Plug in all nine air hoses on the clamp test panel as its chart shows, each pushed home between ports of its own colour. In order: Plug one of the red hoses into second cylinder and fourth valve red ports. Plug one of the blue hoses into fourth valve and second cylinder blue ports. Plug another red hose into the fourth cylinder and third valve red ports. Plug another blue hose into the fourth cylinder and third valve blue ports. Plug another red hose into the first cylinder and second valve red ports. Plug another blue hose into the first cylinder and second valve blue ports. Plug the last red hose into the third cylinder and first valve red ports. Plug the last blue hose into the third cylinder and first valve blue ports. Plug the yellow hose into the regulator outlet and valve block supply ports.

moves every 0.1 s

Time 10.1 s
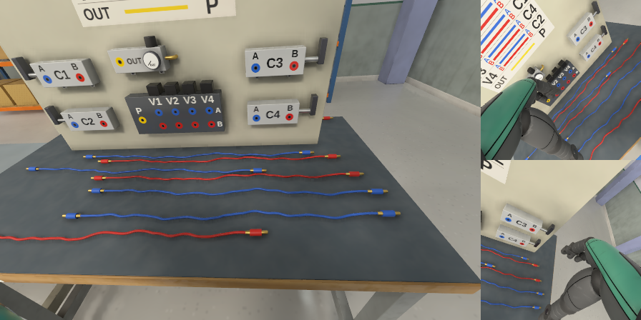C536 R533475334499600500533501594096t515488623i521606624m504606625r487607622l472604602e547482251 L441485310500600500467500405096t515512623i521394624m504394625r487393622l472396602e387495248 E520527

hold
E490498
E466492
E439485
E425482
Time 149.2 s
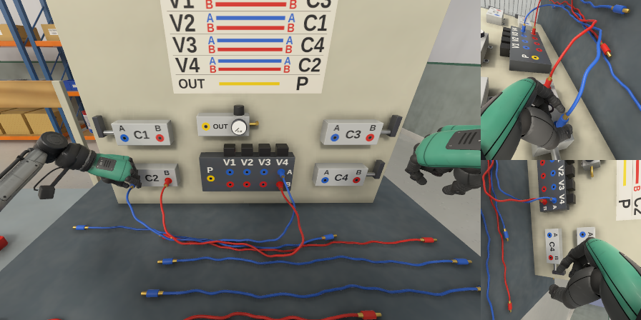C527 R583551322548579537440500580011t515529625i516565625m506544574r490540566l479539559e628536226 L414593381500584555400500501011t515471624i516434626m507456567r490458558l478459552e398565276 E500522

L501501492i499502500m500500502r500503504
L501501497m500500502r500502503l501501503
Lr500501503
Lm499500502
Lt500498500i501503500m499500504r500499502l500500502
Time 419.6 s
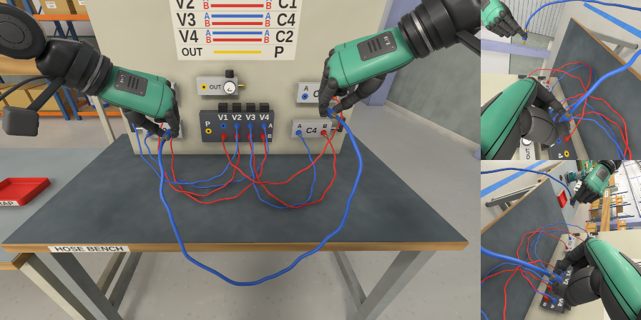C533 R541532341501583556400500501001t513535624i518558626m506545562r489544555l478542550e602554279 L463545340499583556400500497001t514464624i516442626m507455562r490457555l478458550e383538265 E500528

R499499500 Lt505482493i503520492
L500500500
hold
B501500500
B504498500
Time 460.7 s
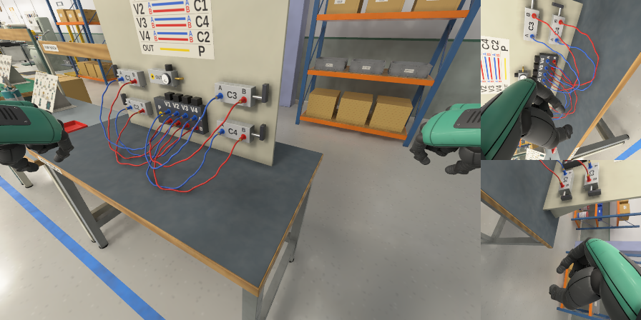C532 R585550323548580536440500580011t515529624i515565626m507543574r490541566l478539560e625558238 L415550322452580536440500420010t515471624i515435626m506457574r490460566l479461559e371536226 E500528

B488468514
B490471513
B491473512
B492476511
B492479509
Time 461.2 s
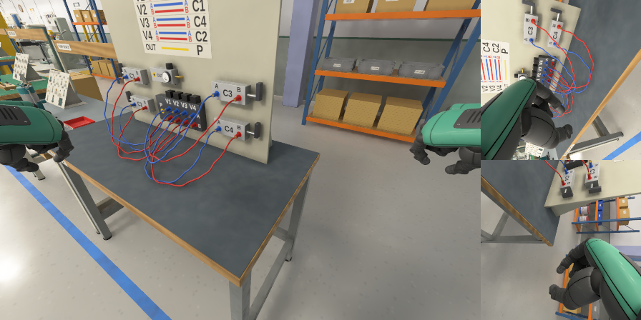C532 R585550323548580536440500580011t515529624i515565626m507543574r490541566l478539560e623558237 L415550322452580536440500420010t515471624i515435626m506457574r490460566l479461559e369536227 E500528

B493482508
B494485507
B496488505
B497492504
B498494503
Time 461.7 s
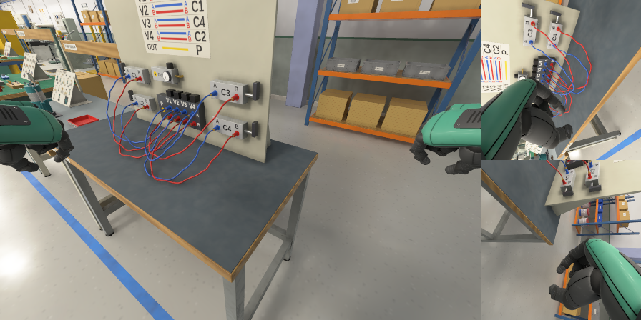C532 R585550323548580536440500580011t515529624i515565626m507543574r490541566l478539560e624558238 L415550322452579536440500420010t515471624i515435626m506457574r490460566l479461559e370536226 E500528

hold
B500498501
B500496503
B500492506
B500488509
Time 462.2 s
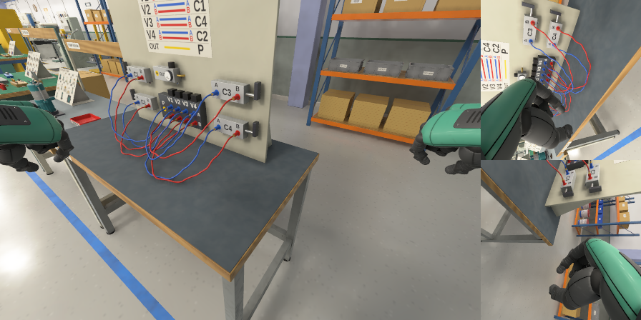C532 R585550323548580536440500580011t515529624i515565626m507543574r490541566l478539560e625558238 L415550322452580536440500420010t515471624i515435626m506457574r490460566l479461559e372536226 E500528

B500484512
B500480514
B500477517
B501473520
B501470523
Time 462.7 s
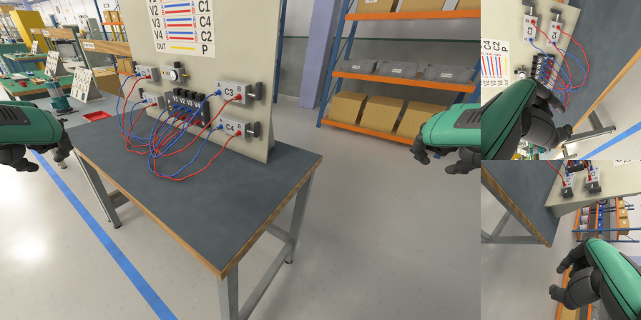C532 R585550323548580536440500580011t515529624i515565626m507543574r490541566l478539560e624558237 L415550322452580536440500420010t515471624i515435626m506457574r490460566l479461559e370536227 E500528

B501466525
B501463528
B501460530
B501457532
B501454534
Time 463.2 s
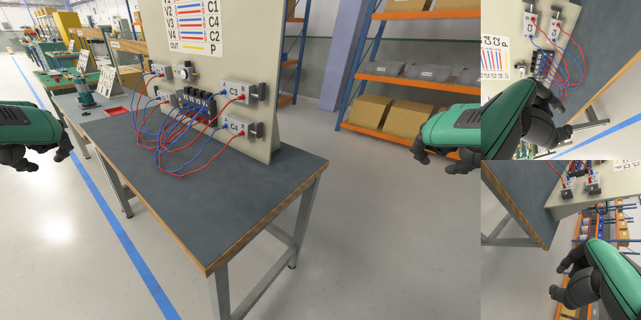C532 R585550323548580536440500580011t515529624i515565626m507543574r490541566l478539560e623558236 L415550322452580536440500420010t515471624i515435626m506457574r490460566l479461559e369536228 E500528

B502452536
B502449538
B502447540
B502445541
B502443542
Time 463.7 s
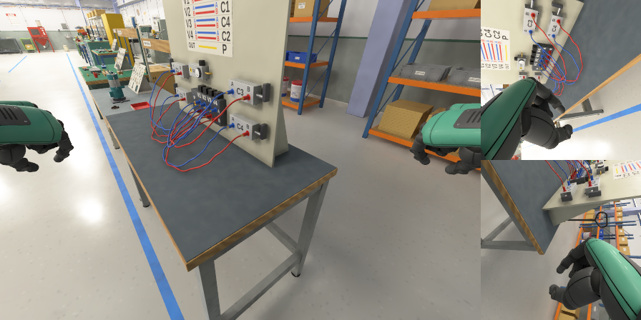C532 R585550323548580536440500580011t515529624i515565626m507543574r490541566l478539560e622558236 L415550322452580536440500420010t515471624i515435626m506457574r490460566l479461559e368536228 E500528

B502441544
B502440545
B503438546
B503437547
B503437547
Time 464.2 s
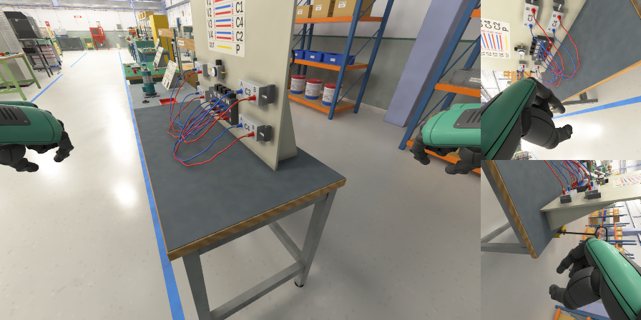C532 R585550323548580536440500580011t515529624i515565626m507543574r490541566l478539560e622558236 L415550322452580536440500420010t515471624i515435626m506457574r490460566l479461559e368536228 E500528

B502437547
B503436548
B503436548
B503436547
B502436547
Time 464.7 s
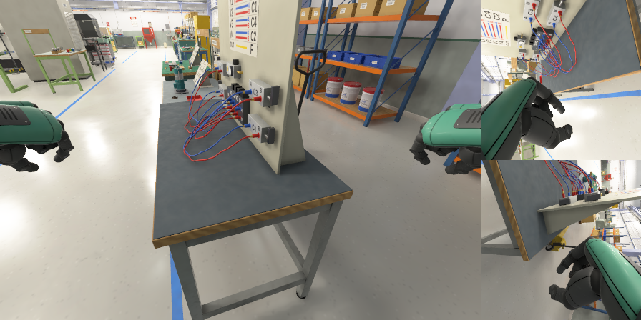C532 R585550323548580536440500580011t515529624i515565626m507543574r490541566l478539560e622558236 L415550322452580536440500420010t515471624i515435626m506457574r490460566l479461559e368536228 E500528

B503437547
B503438546
B502439545
B502440545
B503442544
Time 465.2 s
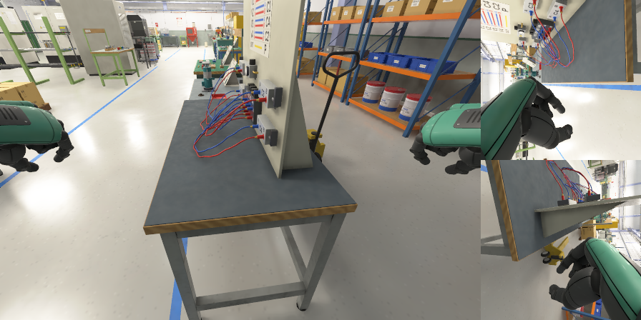C532 R585550323548580536440500580011t515529624i515565626m507543574r490541566l478539560e622558236 L415550322452580536440500420010t515471624i515435626m506457574r490460566l479461559e368536228 E500528

B502444542
B502446540
B502447539
B502450537
B501453535
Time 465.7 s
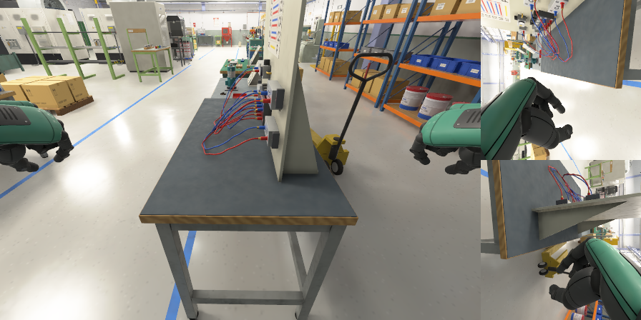C532 R585550323548580536440500580011t515529624i515565626m507543574r490541566l478539560e622558236 L415550322452580536440500420010t515471624i515435626m506457574r490460566l479461559e368536228 E500528

B501455533
B501458532
B501461529
B501464527
B501468524
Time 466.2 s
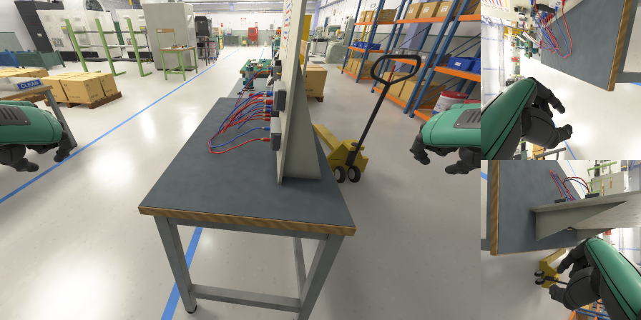C532 R585550323548580536440500580011t515529624i515565626m507543574r490541566l478539560e623558236 L415550322452580536440500420010t515471624i515435626m506457574r490460566l479461559e369536227 E500528

B501472521
B500475519
B500478517
B500481514
B500485510
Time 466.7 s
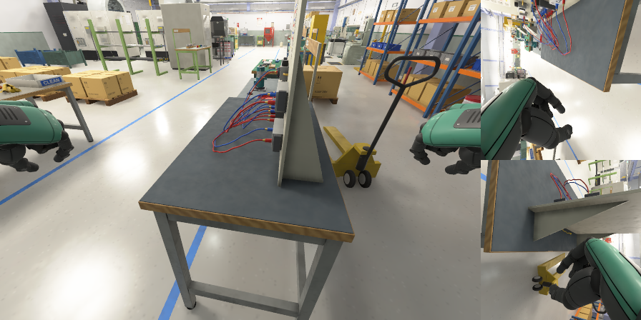C532 R585550323548580536440500580011t515529624i515565626m507543574r490541566l478539560e624558237 L415550322452580536440500420010t515471624i515435626m506457574r490460566l479461559e370536227 E500528

B500489508
B500494505
B500497502
B500498501
B500495503
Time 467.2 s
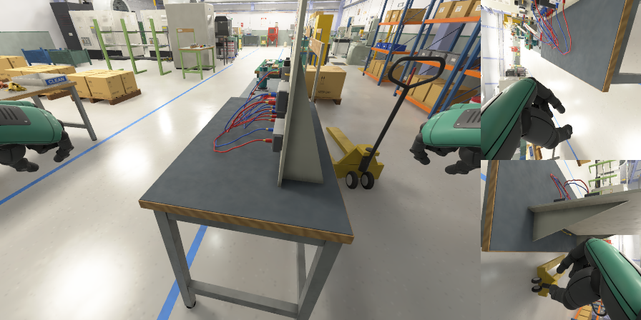C532 R585550323548580536440500580011t515529624i515565626m507543574r490541566l478539560e625558238 L415550322452580536440500420010t515471624i515435626m506457574r490460566l479461559e371536226 E500528

B500492506
B500488509
B501484512
B501480514
B500476516
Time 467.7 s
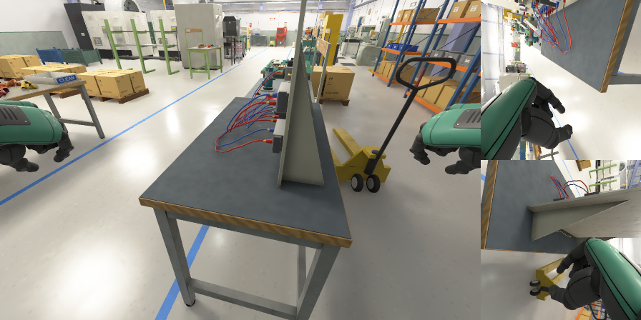C533 R585550323548580536440500580011t515529624i515565626m507543574r490541566l478539560e624558237 L415550322452580536440500420010t515471624i515435626m506457574r490460566l479461559e370536227 E500528

B500473519
B501469522
B501466524
B501462526
B501460529
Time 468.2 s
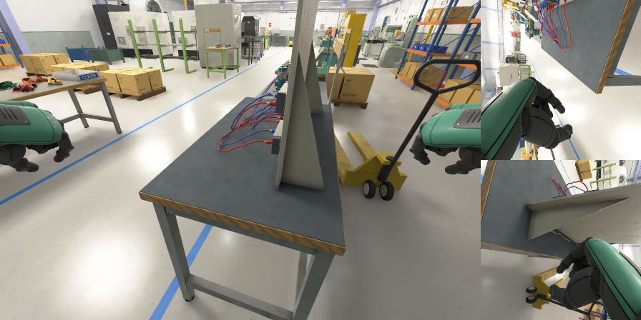C532 R585550323548580536440500580011t515529624i515565626m507543574r490541566l478539560e625558238 L415550322452580536440500420010t515471624i515435626m506457574r490460566l479461559e371536226 E500528

B501457531
B501454532
B501451534
B502449536
B502446538
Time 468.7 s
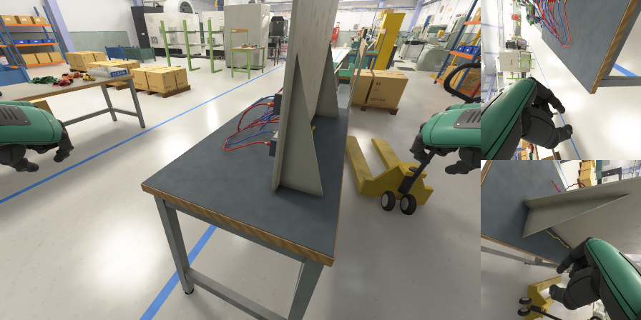C532 R585550323548580536440500580011t515529624i515565626m507543574r490541566l478539560e622558236 L415550322452580536440500420010t515471624i515435626m506457574r490460566l479461559e368536228 E500528

B502444539
B502443541
B502441542
B502439542
B503438543
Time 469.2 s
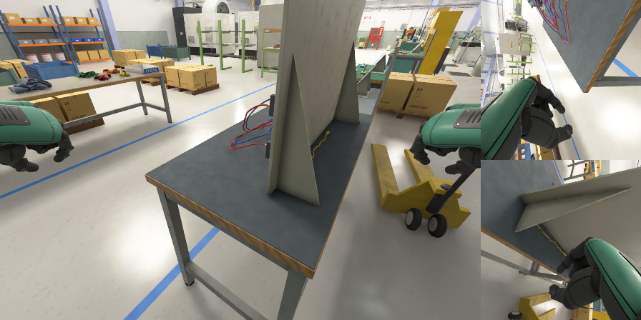C532 R585550323548580536440500580011t515529624i515565626m507543574r490541566l478539560e622558236 L415550322452580536440500420010t515471624i515435626m506457574r490460566l479461559e368536228 E500528

B503438544
B503437545
B502436545
B502436545
B503436545
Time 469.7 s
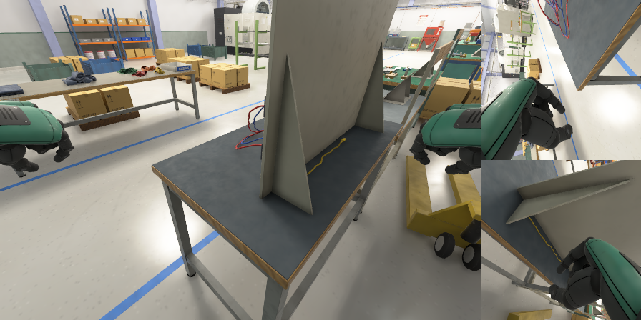C532 R585550323548580536440500580011t515529624i515565626m507543574r490541566l478539560e625558238 L415550322452580536440500420010t515471624i515435626m506457574r490460566l479461559e371536226 E500528

B503436545
B502436545
B502437544
B503438544
B503439543
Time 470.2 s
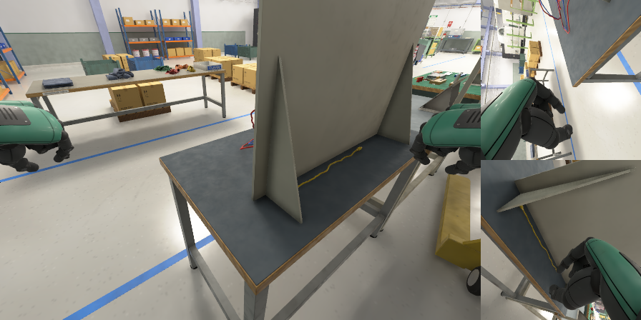C532 R585550323548580536440500580011t515529624i515565626m507543574r490541566l478539560e624558238 L415550322452580536440500420010t515471624i515435626m506457574r490460566l479461559e371536226 E500528

B502440542
B502442541
B502444540
B502446538
B502448537
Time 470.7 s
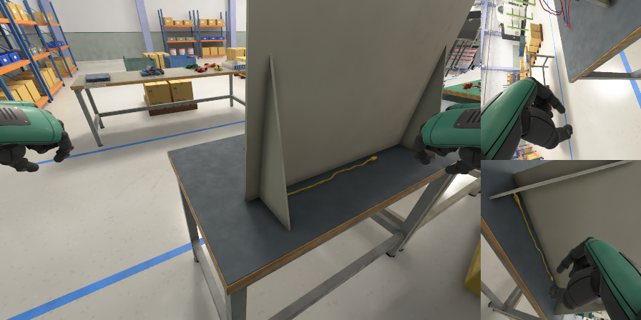C532 R585550323548580536440500580011t515529624i515565626m507543574r490541566l478539560e622558236 L415550322452580536440500420010t515471624i515435626m506457574r490460566l479461559e368536228 E500528

B502450535
B501453533
B501456531
B501458529
B501461527
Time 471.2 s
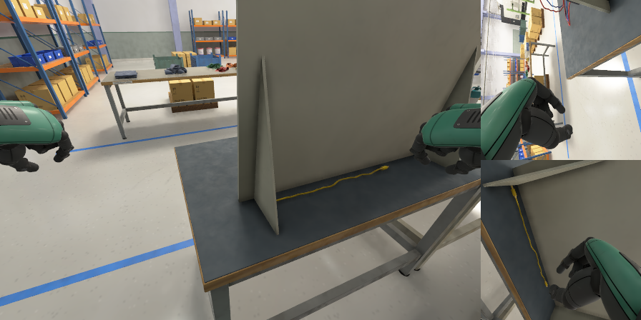C532 R585550323548580536440500580011t515529624i515565626m507543574r490541566l478539560e624558238 L415550322452580536440500420010t515471624i515435626m506457574r490460566l479461559e371536226 E500528

B501465525
B501468523
B501471520
B500475518
B500479515
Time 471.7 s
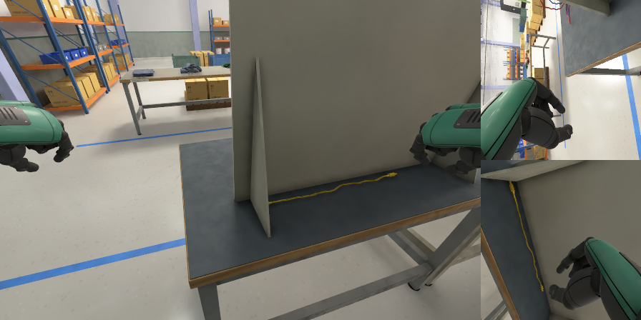C533 R585550323548580536440500580011t515529624i515565626m507543574r490541566l478539560e624558237 L415550322452580536440500420010t515471624i515435626m506457574r490460566l479461559e370536226 E500528

B500482513
B500486510
B500490507
B500494504
B500497502
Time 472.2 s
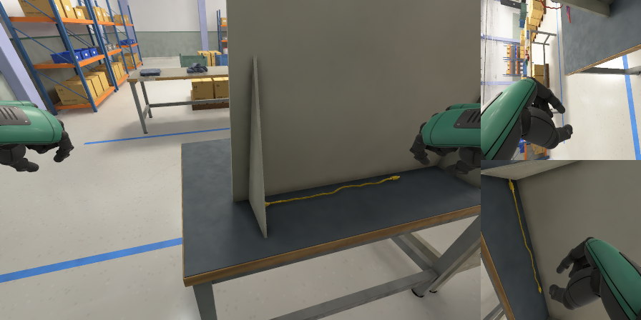C533 R585550323548580536440500580011t515529624i515565626m507543574r490541566l478539560e624558237 L415550322451580536440500420010t515471624i515435626m506457574r490460566l479461559e370536226 E500528

B500496502
B500491503
B500485505
B500479506
B500472509
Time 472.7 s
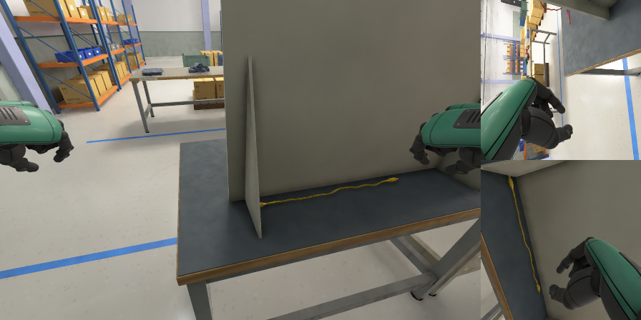C532 R585550323548580536440500580011t515529624i515565626m507543574r490541566l478539560e624558237 L415550322452580536440500420010t515471624i515435626m506457574r490460566l479461559e370536226 E500528

B500466511
B500461513
B500457514
B500452516
B500448517
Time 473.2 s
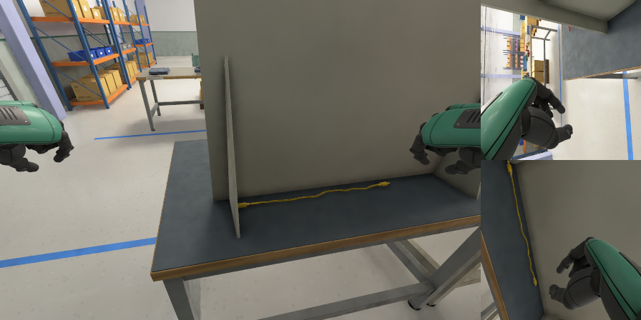C532 R585550323548580536440500580011t515529624i515565626m507543574r490541566l478539560e625558238 L415550322452580536440500420010t515471624i515435626m506457574r490460566l479461559e371536226 E500528

B500445518
B500443518
B500441519
B500440520
B500440520
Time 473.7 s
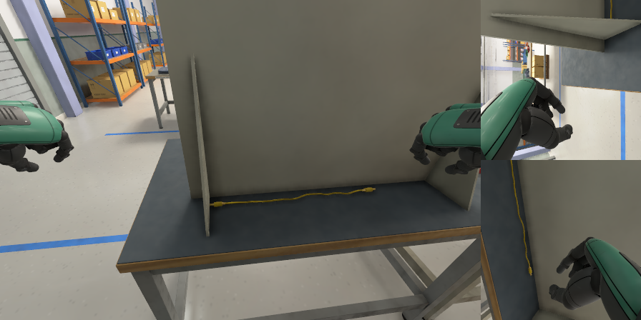C532 R585550323548580536440500580011t515529624i515565626m507543574r490541566l478539560e622558237 L415550322452580536440500420010t515471624i515435626m506457574r490460566l479461559e368536227 E500528

B500440520
B500441519
B500442519
B500445518
B500449517
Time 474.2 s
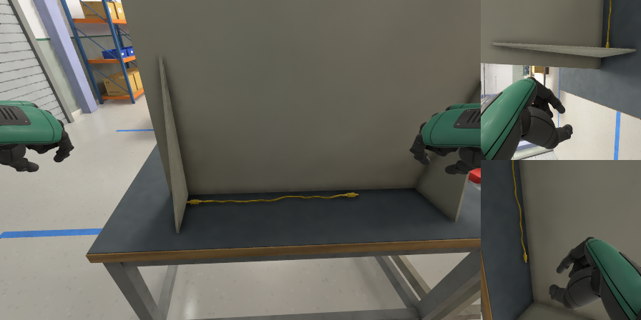C532 R585550323548580536440500580011t515529624i515565626m507543574r490541566l478539560e622558237 L415550322451579536440500420010t515471624i515435626m506457574r490460566l479461559e368536227 E500528

B500453515
B500457514
B500461513
B500467511
B500473509
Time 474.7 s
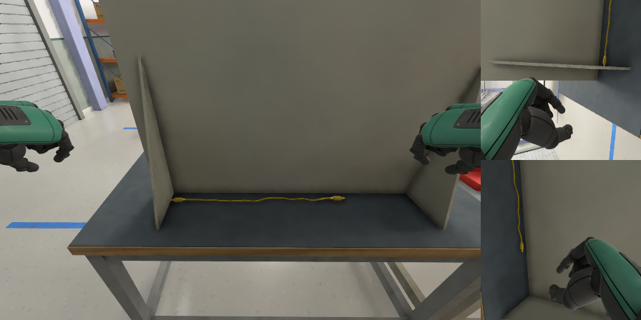C532 R585550323548580536440500580011t515529624i515565626m507543574r490541566l478539560e623558237 L415550322451579536440500420010t515471624i515435626m506457574r490460566l479461559e369536226 E500528

B500479507
B500485505
B500492502
hold
hold
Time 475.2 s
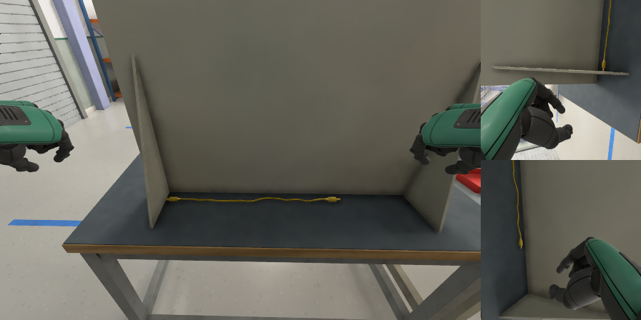C532 R585550323548580536440500580011t515529624i515565626m507543574r490541566l478539560e624558238 L415550322451580536440500420010t515471624i515435626m506457574r490460566l479461559e371536226 E500528

hold
hold
hold
L513506501500498500500
L524514504500496500500
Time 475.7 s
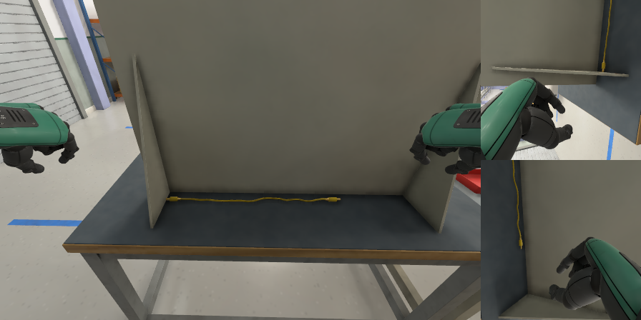C532 R585550323548580536440500580011t515529624i515565626m507543574r490541566l478539560e625558238 L418552323451580536441500419010t515471624i515435626m506457574r490460566l479461559e371536228 E500528

L532523511500494500500
L535529520501493500500
L531533529501492500500
L524534535500492500500
L521536535500492500500
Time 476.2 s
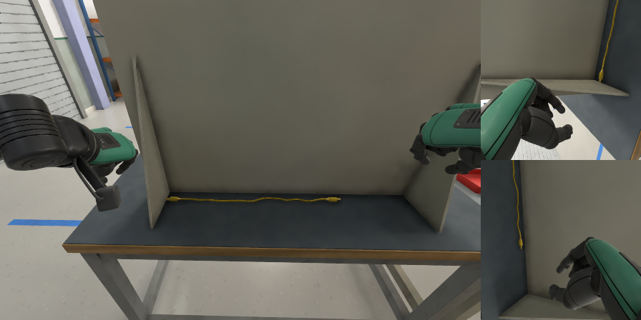C533 R585550323548580536440500580011t515529624i515565626m507543574r490541566l478539560e625558237 L433568336447580528453500412010t515471624i515435626m506457574r490460566l479461559e376540252 E500528

L521537533501492500500
L523538531502492500500e524514539
L524537531501492500500
L523536534501493500500
L519536536501493500500
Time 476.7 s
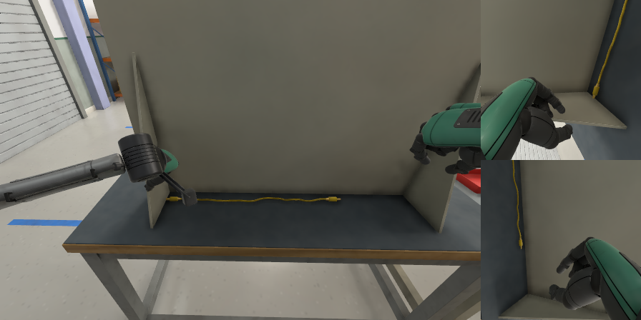C533 R585550323548580536440500580011t515529624i515565626m507543574r490541566l478539560e625558237 L445588353443580521466501406010t515471624i515435626m506457574r490460566l479461559e390549273 E500528

L511537538501492500500
L505537538501492500500
L499535534501495500500
L494530529501497500500e516508509
L492523521
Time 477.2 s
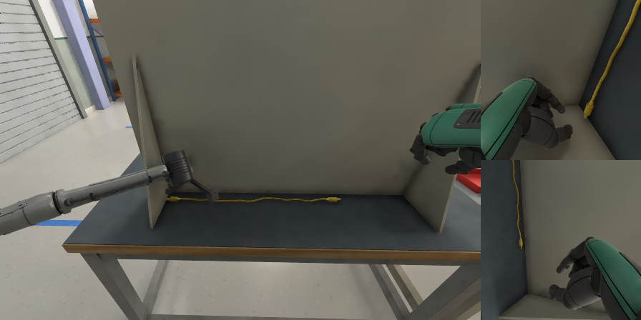C532 R585550323548580536440500580011t515529624i515565626m507543574r490541566l478539560e625558237 L446606370441579515477501403010t515471624i515435626m506457574r490460566l479461559e404556284 E500528

L492515515
L494508507
hold
hold
hold
